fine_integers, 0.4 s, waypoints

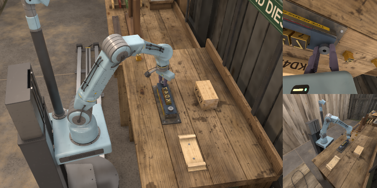R 521 101 71, 1 0 -100, -45 89 0, 25. Base. Camera 81 -1012 1084, 21 70 -68, 96 -28 0
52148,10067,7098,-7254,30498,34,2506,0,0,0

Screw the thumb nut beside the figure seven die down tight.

53339,10048,7092,6622,30657,24,0,-1,-1,1
